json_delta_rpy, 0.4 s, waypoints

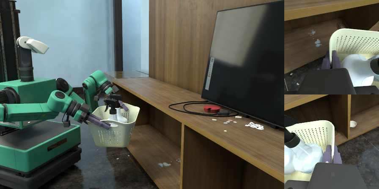R 553 -58 364, 76 42 -50, 32 -91 -27, 3. L 496 224 363, 72 5 -69, 32 -91 27, 3. Camera 1111 -939 719, -40 89 -21, 91 41 0

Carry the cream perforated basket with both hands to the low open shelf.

{"right": {"position": {"x": 0.0, "y": 0.0, "z": -10.0}, "rotation": {"roll": 0.5, "pitch": 0.0, "yaw": 1.0}, "grip": 0.00}, "left": {"position": {"x": 0.0, "y": 0.0, "z": -10.0}, "rotation": {"roll": -0.3, "pitch": -0.2, "yaw": 0.2}, "grip": 0.00}}
